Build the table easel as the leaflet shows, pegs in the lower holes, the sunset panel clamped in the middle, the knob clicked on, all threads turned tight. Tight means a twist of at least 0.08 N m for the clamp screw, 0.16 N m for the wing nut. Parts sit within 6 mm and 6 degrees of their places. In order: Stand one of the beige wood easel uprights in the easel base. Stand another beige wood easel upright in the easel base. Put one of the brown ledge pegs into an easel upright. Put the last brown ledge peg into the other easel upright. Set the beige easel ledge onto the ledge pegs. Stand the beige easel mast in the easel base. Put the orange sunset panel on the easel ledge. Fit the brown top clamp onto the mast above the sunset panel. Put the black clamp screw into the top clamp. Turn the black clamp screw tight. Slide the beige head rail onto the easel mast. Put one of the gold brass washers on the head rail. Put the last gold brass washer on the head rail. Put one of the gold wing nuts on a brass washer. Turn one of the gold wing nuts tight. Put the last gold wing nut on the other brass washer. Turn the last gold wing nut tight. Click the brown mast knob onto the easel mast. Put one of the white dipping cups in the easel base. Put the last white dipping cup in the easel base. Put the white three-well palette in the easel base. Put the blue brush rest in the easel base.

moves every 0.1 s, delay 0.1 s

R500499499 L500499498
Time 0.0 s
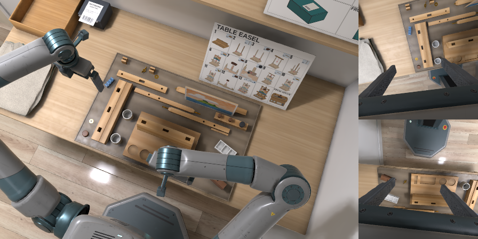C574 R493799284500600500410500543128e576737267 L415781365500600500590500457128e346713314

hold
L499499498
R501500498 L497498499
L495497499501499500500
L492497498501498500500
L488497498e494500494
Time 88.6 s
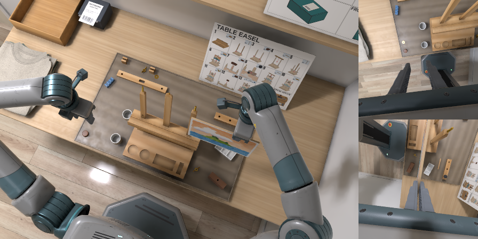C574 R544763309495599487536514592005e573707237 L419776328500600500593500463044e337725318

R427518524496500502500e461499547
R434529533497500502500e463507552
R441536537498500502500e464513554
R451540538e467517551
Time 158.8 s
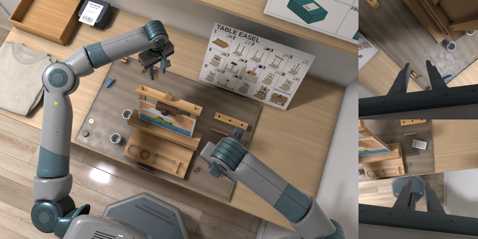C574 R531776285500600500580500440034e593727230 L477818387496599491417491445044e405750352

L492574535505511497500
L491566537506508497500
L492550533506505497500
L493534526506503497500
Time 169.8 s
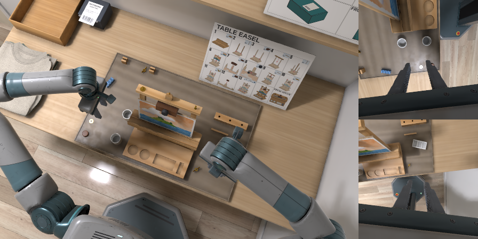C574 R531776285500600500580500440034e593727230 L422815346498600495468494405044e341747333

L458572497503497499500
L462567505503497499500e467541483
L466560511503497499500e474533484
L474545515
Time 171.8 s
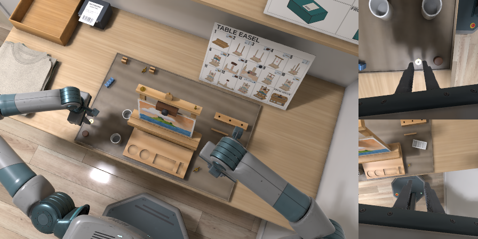C574 R531775285500600500580500440034e593727230 L402855350500600500473500404025e322770325

L500520499e502513504
L500515499e502510503
L501511499
hold
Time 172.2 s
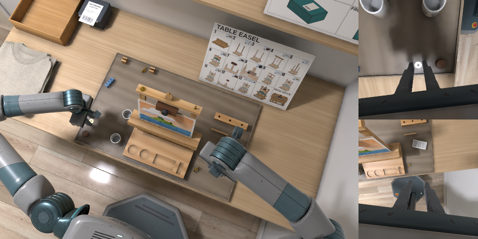C574 R531776285500600500580500440034e593727230 L402861350500600500473500404025e323773326

L500503499
L500502499
L500502499500500500496
hold
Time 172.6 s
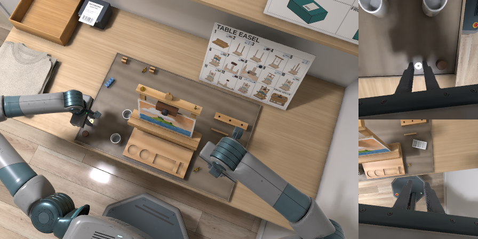C574 R531775285500600500580500440034e593727230 L402862350500600500473500404025e323774326

hold
hold
L500502499500500500495
hold
L500502499500500500496
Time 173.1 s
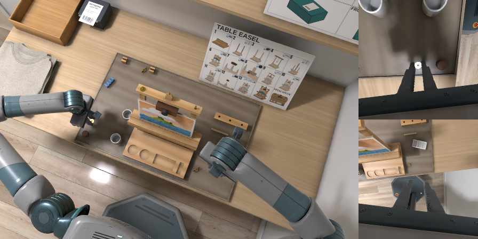C574 R531776285500600500580500440034e593727230 L402862350500600500473500404018e323774326

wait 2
L500497498
L502490497500499500500
L509476494500497500500
L518462491499495500490
L530449486498492501500
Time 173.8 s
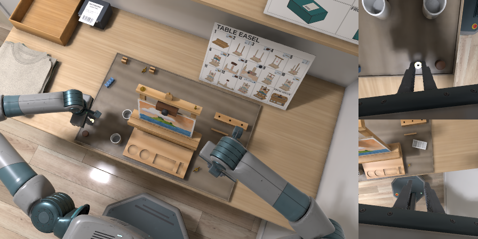C574 R531776285500600500580500440034e593727230 L403858349500600500475500403018e323773326

L540441483498489502500e532465523
L549436480497487502500e543457527
L553434479497487502500e549452526
L555433479497487501500e552450522
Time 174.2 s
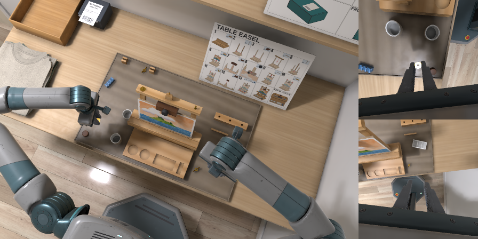C574 R531775285500600500580500440034e593727230 L416840345499600498487498401017e331764332

L556433479497487501500
L557433481497488501500
L558434482497488501500
L559435484497489502500
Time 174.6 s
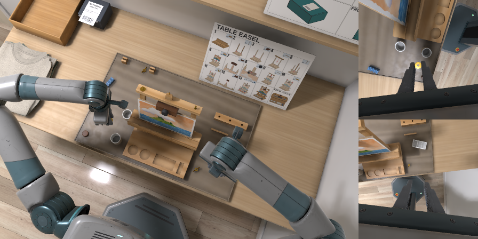C574 R531775285500600500580500440034e593727230 L434819339498600495501495400017e348748339

L560436485498490502500e563452503
L561437487498490502500e564454499
L562437489498491501500e564457495
L563439491498491501500e566462492
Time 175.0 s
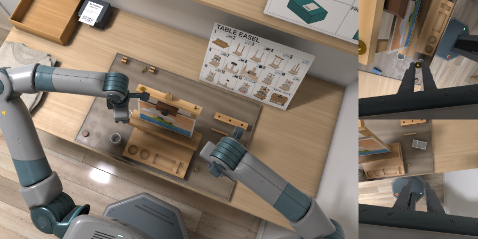C574 R531775285500600500580500440034e593727230 L453798335496600492513493401017e368732340

L565441493498491501500e568466490
L567443496498491501500e572470488
L570447498498490502500e576474486
L572453502498489502500e581481484
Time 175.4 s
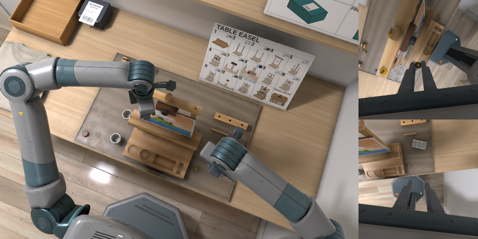C574 R531775285500600500580500440034e593727230 L477777334495599488524490404017e395718336

L575460505498487503500e586488482
L576473509498483503500e589497481
L574486512497479504500e590507481
L565501514498477505500
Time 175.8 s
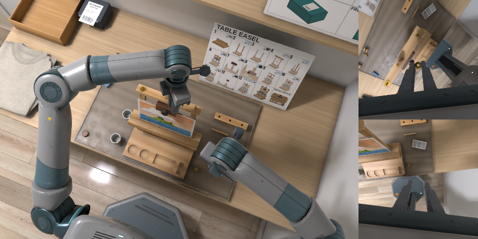C574 R531776285500600500580500440034e593727230 L498767336493599485538488408017e416715332

L553512514498477505500
L537515511500481504500
L521514508500486503500
L509509504
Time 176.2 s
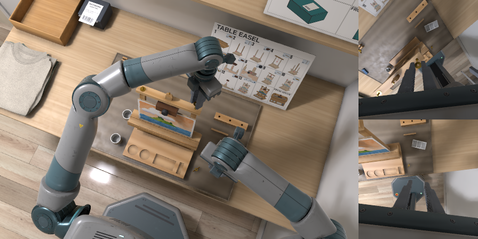C574 R531776285500600500580500440034e593727230 L515770340492598480559489420017e439720327

L502504502
hold
L499500500
hold
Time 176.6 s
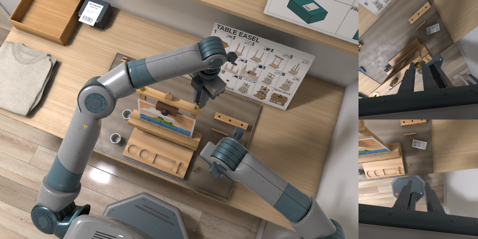C574 R531776285500600500580500440034e593727230 L517772340492598480563489423017e443722327

hold
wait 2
L496499500
hold
L496500500
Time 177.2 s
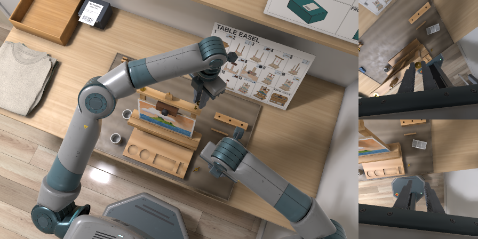C574 R531776284500600500580500440034e593727230 L517772341492598480563490423017e443722327

hold
hold
L498499499
hold
hold
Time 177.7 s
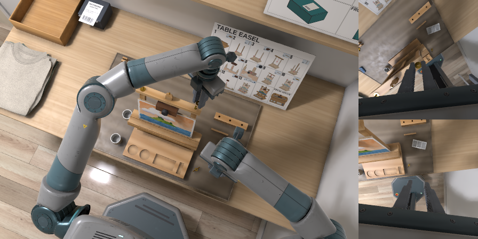C574 R531776285500600500580500440034e593727230 L516772341492598480563490423017e442722327

L497500499
L496501498
L494503498
L493505497
L493506497
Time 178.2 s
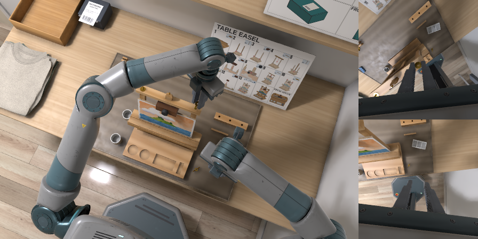C574 R531776285500600500580500440034e593727230 L516773340492598480563490423017e441722328

L494507497
L495507497
L497507497
L498505498
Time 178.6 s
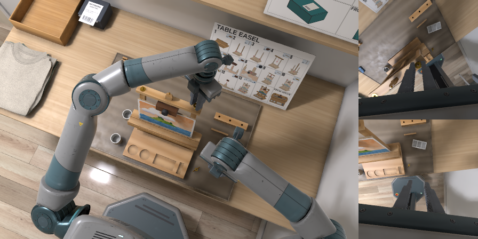C574 R531776285500600500580500440034e593727230 L514775340492598480563490423017e439722329

L498503499e501501500
L498501499
hold
hold
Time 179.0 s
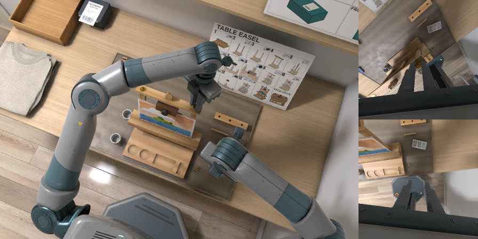C574 R531776285500600500580500440034e593727230 L514776339492598480563489423017e438722329

hold
L498500499
L498501499
L498503499
L498505498
L498506498
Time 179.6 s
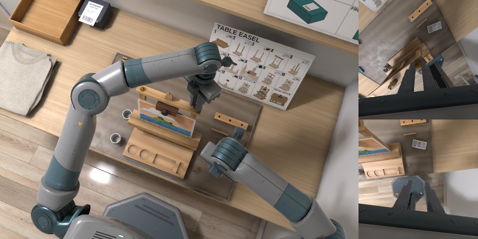C574 R531776285500600500580500440034e593727230 L514777339492598480563490423017e438721329

L498506498
L498505498
hold
L498502499
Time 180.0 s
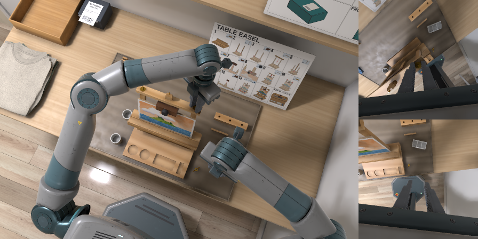C574 R531776285500600500580500440034e593727230 L514779339492598480563489423017e437722330

hold
L498500499
hold
hold
L498500499500500500520
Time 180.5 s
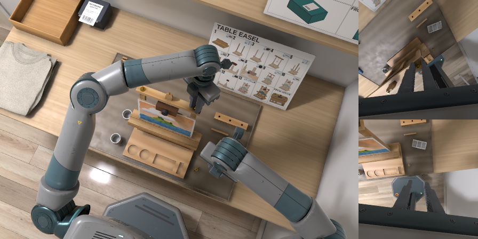C574 R531776284500600500580500440034e593727230 L514780339492598480563489423017e437722330

hold
hold
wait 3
L499495500
L499490503
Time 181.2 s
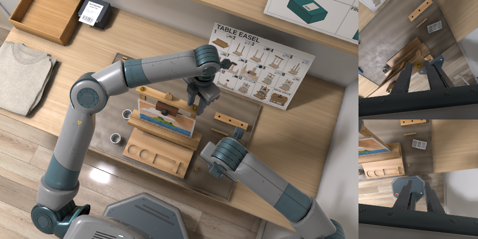C574 R531776284500600500580500440034e593727230 L514780339492598480563489423037e437722330

L497480510501499500500
L494473519502497499500
L487477532504494499500e500496497
L480489544506490500481e493499502
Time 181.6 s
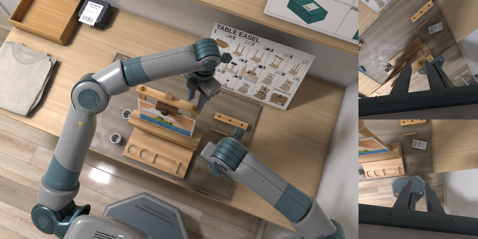C574 R531776284500600500580500440034e593727230 L513774342493598481564490424037e438722329

L473511551506486500500e483505512
L469532553506485500500
L466549550505485500500
L464558547505486500500
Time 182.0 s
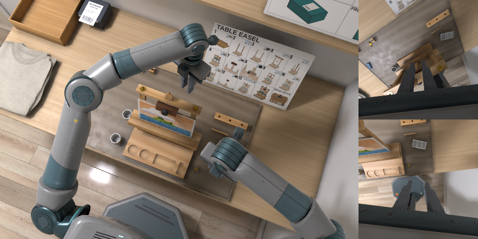C574 R531776284500600500580500440034e593727230 L506778358495599486574494433018e433722332

L463562544505488500500e466523526
L463563542505490500500e468524524
L462563542504491500500e470526522
L461563542504492499500e471530522
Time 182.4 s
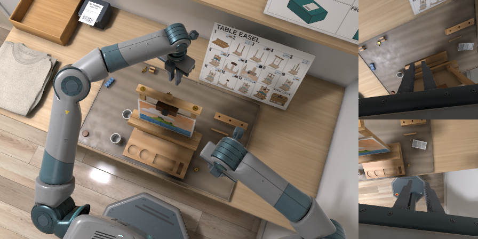C574 R531776285500600500580500440034e593727230 L494798373496599490583498444018e421729340

L461562543504494499500e472532521
L460562543504495499500e474533519
L460561543503496499500e476535518
L459560543503496499500e476536516
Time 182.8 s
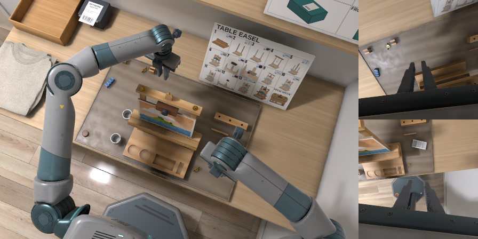C574 R531776285500600500580500440034e593727230 L482818387498600494586499450018e411738347

L458559544504497499500e477541517
L458558544504497499500e477547517
L460555543504498499500e480546514
L463550539e484541510
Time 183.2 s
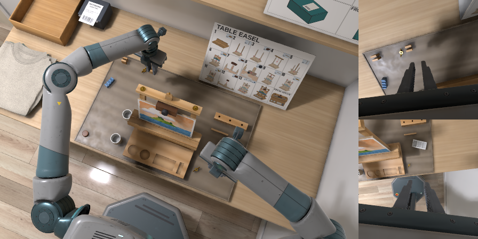C574 R531776285500600500580500440034e593727230 L469837401499600497588500453018e403750352

L470539531503499499500
L478528522
L487515513
hold
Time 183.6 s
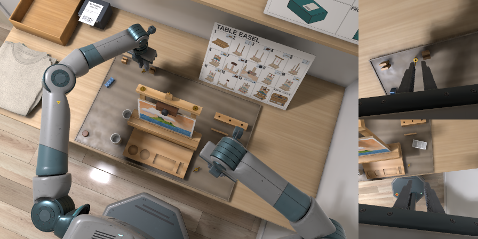C574 R531776285500600500580500440034e593727230 L460850411500600499589500454018e398761355

hold
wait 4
L501499498
L502498498
hold
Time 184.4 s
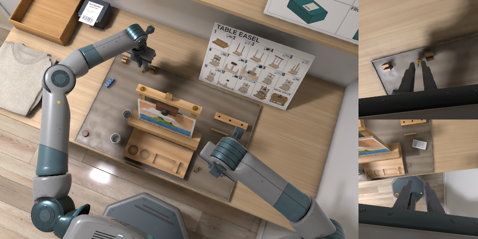C574 R531776285500600500580500440034e593727230 L459851412500600500589500454018e398762356

hold
hold
hold
L499501499
L499504499
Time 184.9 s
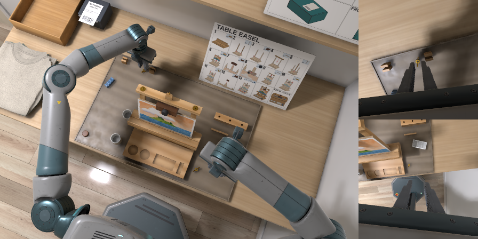C574 R531776285500600500580500440034e593727230 L459851412500600500589500454018e398762356

L498509499
L498514499
L499517499
L499519499
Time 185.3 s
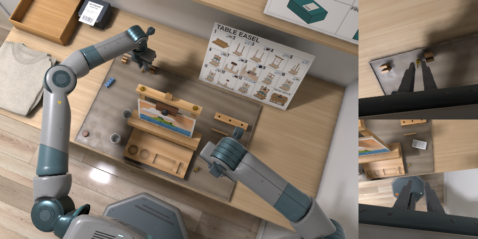C574 R531776285500600500580500440034e593727230 L459854412500600500589500454018e398764356

L499518499
L500515499
L500511499
L500507499e505505500
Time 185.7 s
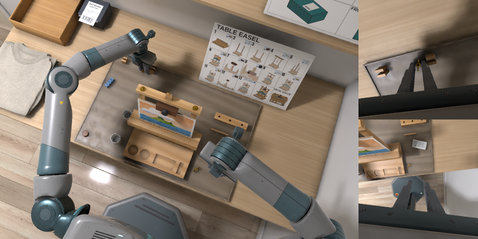C574 R531776285500600500580500440034e593727230 L459860412500600500589500454018e398767356

Le505502500
hold
hold
L499499499500500500481
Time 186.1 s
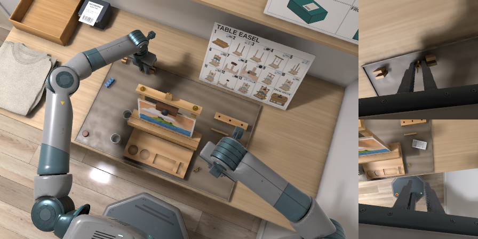C574 R531775285500600500580500440034e593727230 L459861412500600500589500454018e399768356

hold
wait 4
L500494499
L500488498
L500476496500499500500
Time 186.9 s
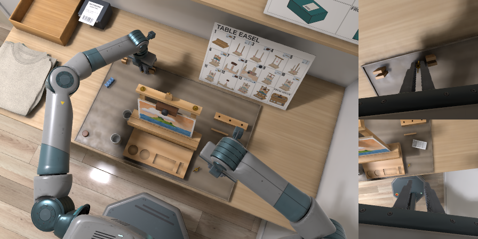C574 R531776285500600500580500440034e593727230 L459861412500600500589500454012e399768356

L501464492499497500500
L503451483498493501500e500472495
L506440474496489502500e499464491
L508431465495485503500e501458489
